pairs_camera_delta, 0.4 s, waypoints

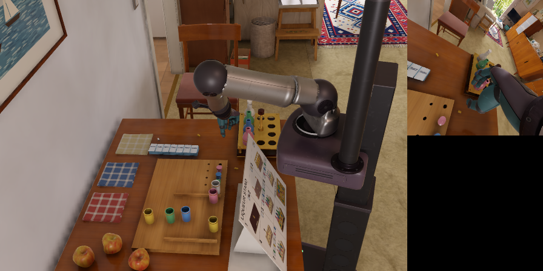R 91 -21 1704, 6 79 61, 33 -59 73, 38, tips 15 20 124, 23 73 125, 6 73 125, -10 40 66, -21 39 59. Base. Camera 1200, -7 -79 -61

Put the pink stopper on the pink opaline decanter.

position x=-27 y=+90 z=-13 rotation rx=+1.7 ry=+21.2 rz=+16.1 grip=+1 thumb thumb_x=+0 thumb_y=+0 thumb_z=+0 index index_x=+0 index_y=+0 index_z=+0 middle middle_x=+0 middle_y=+0 middle_z=+0 ring ring_x=+0 ring_y=+0 ring_z=+0 little little_x=+0 little_y=+1 little_z=-1 | base forward=+0 left=+0 turn_left=+0.0
